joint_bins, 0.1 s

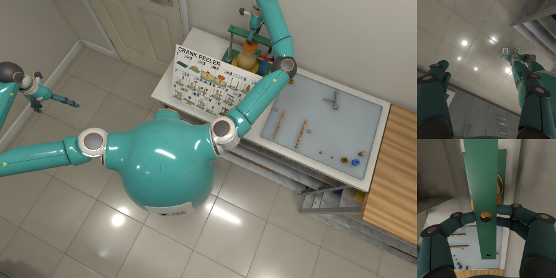R joints 96 75 -66 67 -83 105 -135, 527 -428 247, 0 0 -100, 86 -51 0, 28, tips 0 -24 129, 12 21 130, -12 21 130. L joints 105 127 -70 127 -60 104 -63, 232 430 277, 0 0 -100, 0 -100 0, 126, tips 0 75 145, 12 -74 147, -12 -74 147. Torso joints 477. Base. Camera -232 -150 1131, 30 -3 -95, -9 -100 0

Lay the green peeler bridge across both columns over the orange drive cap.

127 128 128 129 128 127 128 27 128 128 128 128 128 128 128 128 128 128 128 128 128 128 128 128 255 128 128 128 128 128 128 128 128 128 128 128 128 128
